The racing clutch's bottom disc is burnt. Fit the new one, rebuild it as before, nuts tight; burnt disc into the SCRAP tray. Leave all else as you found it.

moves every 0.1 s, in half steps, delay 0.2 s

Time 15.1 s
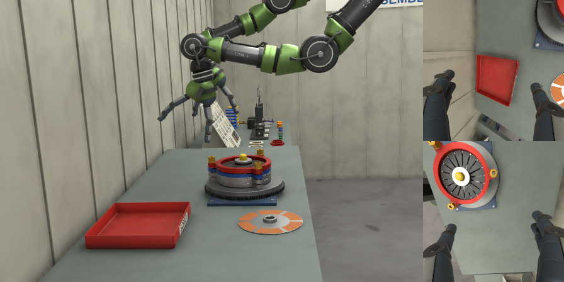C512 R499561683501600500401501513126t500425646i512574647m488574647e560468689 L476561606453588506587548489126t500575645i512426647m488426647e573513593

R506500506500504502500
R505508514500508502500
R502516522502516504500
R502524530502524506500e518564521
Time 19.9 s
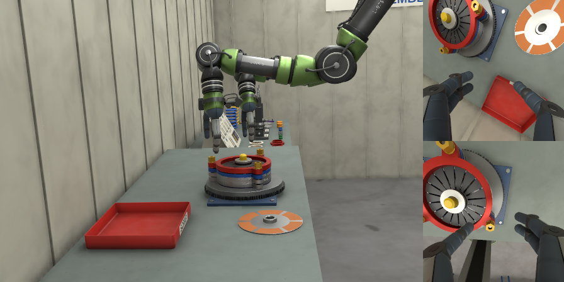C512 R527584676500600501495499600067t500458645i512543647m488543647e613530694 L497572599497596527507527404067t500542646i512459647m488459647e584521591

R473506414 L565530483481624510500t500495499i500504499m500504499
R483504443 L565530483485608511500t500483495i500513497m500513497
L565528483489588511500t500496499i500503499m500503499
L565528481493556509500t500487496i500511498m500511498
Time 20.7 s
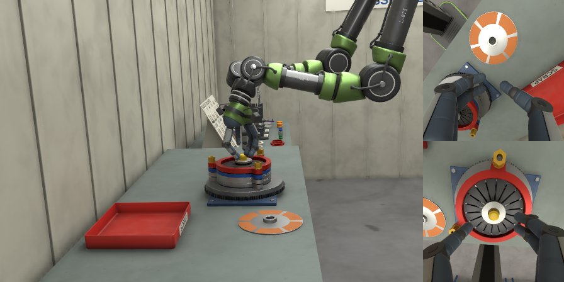C512 R521586654500600500495500600072t500455645i512543647m488543647e605526686 L518581593508600505415509447023t500519643i512479645m488479645e613535588

hold
hold
hold
hold
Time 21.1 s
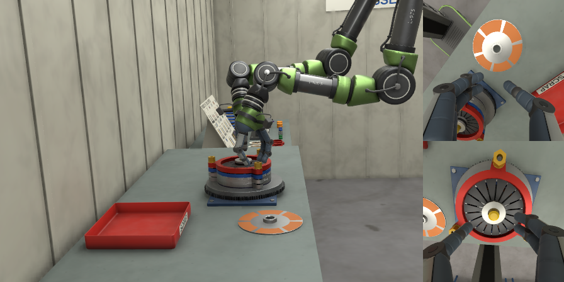C512 R521586654500600500495500600072t500455645i512543647m488543647e605525686 L525585591507600505415509449034t500526645i512475647m488475647e621536586

hold
hold
hold
L504498502
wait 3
R500518500
R498538500
R498554500500502500500
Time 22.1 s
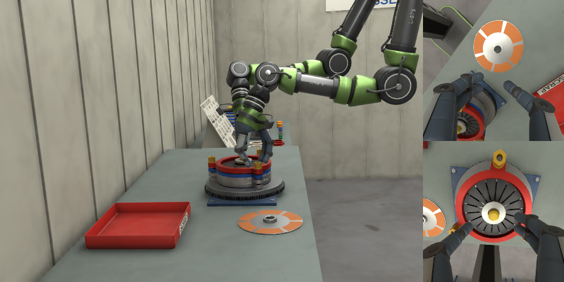C512 R521586654500600500495500600072t500455645i512543647m488543647e605526686 L526585591508600505415509448035t500526645i512475647m488475647e622536586

R498556502
R500548502
R502538502
R504530502
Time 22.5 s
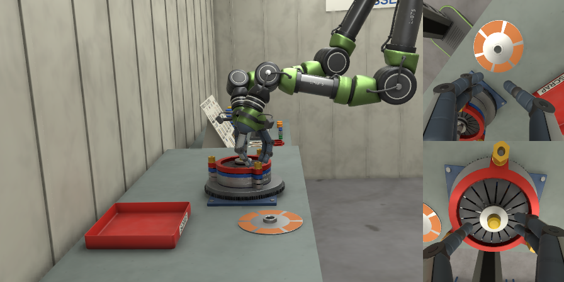C512 R520594654500600500496500600072t500455645i512543647m488543647e604525686 L526585591508600505415509448035t500526645i512475647m488475647e622536586

R504526502
hold
hold
R502502500
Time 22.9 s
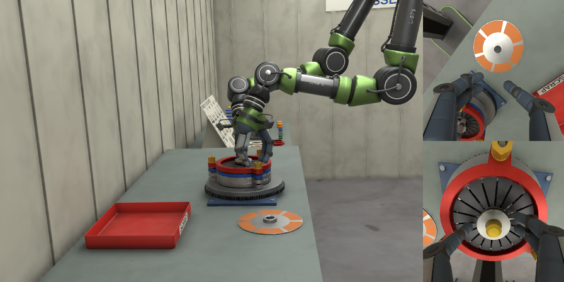C512 R520600654500600500496500600072t500455645i512543647m488543647e603524686 L526585591508600505415509448035t500526645i512475647m488475647e622536586

hold
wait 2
Rt500504500i500496500m500496500
Rt500505500i500495500m500495500
Rt500505500
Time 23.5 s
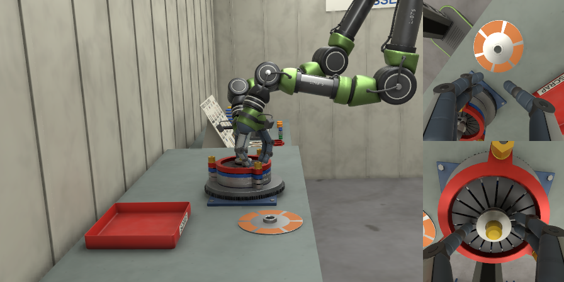C512 R520601654500600500496500600072t500455645i512543647m488543647e602524686 L526585591508600505415509448035t500526645i512475647m488475647e622536586

Rt500505500i500495500m500495500
Rt500505500i500495500m500495500
Rt500505500i500495500m500495500
Rt500505500i500495500m500495500
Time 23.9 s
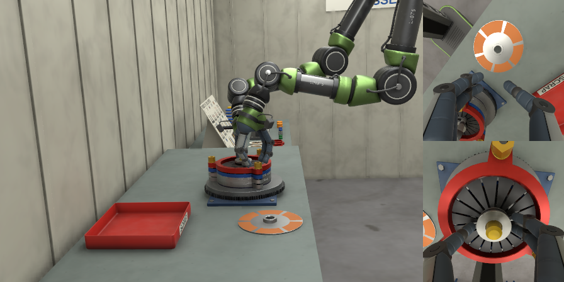C512 R520601654500600500496500600062t500460645i512539647m488539647e602524686 L526585591508600505415509448035t500526645i512475647m488475647e622536586

Rt500505500i500495500m500495500
Rt500499500i500499500m500495500
Rt500513497i500490498m500490498
Rt500528491i500479494m500480494
Rt500538484i500470490m500471490
R502496500t500537485i500471491m500472491
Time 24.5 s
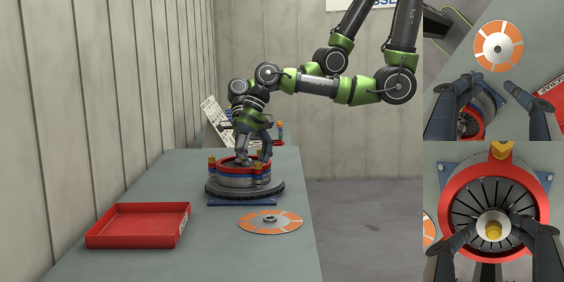C512 R520601654500600500496500600050t500466645i512533647m488532647e603524686 L526585591508600505415509448035t500526645i512475647m488475647e622536586

R502488502i500470491m500471491
R502480502
R502472502
R502464502
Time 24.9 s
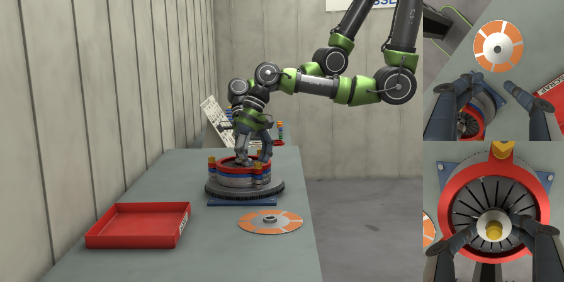C512 R520601654500600501496499600048t500467644i512533646m488532646e603524686 L525585591508600505415509448035t500526645i512475647m488475647e622537586

R502456500
R502444500
R502440500
R502440502
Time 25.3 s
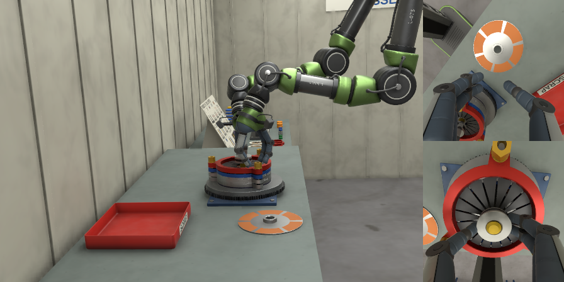C512 R520597654500600500496500600048t500467644i512533646m488532646e604525686 L525585591508600505415509448035t500526645i512475647m488475647e622537586

R509440509
R520448523
R538468551500504500500
R558484580500508498500
